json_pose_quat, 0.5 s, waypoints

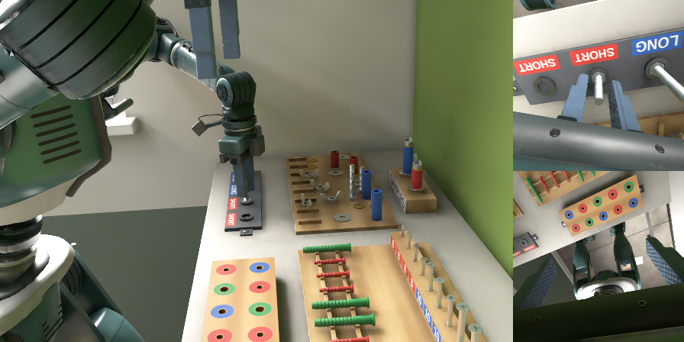R 349 -50 1229, 0 0 -100, 0 -100 0, 110. L 272 355 892, 1 0 -100, 23 97 0, 26. Base. Camera 512 -681 1333, -19 92 -36, 98 18 -7
{"right": {"position": [0.349, -0.050, 1.229], "rotation": [0.000, -1.000, 0.000, 0.000], "gripper": 0.110}, "left": {"position": [0.272, 0.355, 0.892], "rotation": [0.005, 0.116, 0.993, 0.001], "gripper": 0.026}, "base": [0.000, 0.000, 0.000]}

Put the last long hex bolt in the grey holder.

{"left": {"position": [0.281, 0.353, 0.925], "rotation": [0.003, 0.107, 0.994, 0.000]}}
